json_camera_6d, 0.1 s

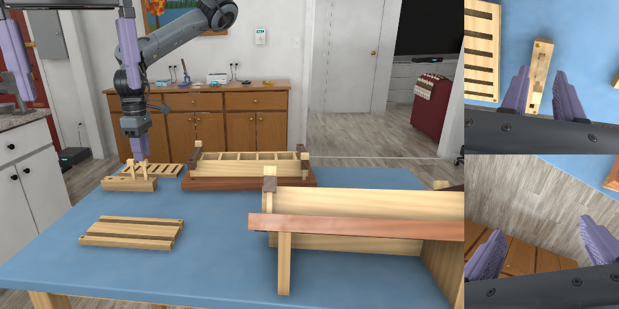R -162 -79 317, 5 93 37, 89 -21 41, 94. L -267 -1 862, 4 93 37, -15 37 -92, 32. Base. Camera 1263, -5 -93 -37
{"right": {"position": [-0.162, -0.079, 0.317], "rotation": [-0.462, -0.308, 0.832, 0.886, -0.209, 0.414], "gripper": 0.094}, "left": {"position": [-0.267, -0.001, 0.862], "rotation": [0.988, 0.017, -0.153, -0.148, 0.373, -0.916], "gripper": 0.032}, "base": [0.000, 0.000, 0.000]}

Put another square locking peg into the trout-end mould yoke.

{"right": {"position": [-0.162, -0.079, 0.317], "rotation": [-0.462, -0.308, 0.832, 0.886, -0.209, 0.414], "gripper": 0.094}, "left": {"position": [-0.266, 0.012, 0.867], "rotation": [0.987, 0.026, -0.156, -0.155, 0.373, -0.915], "gripper": 0.032}, "base": [0.000, 0.000, 0.000]}
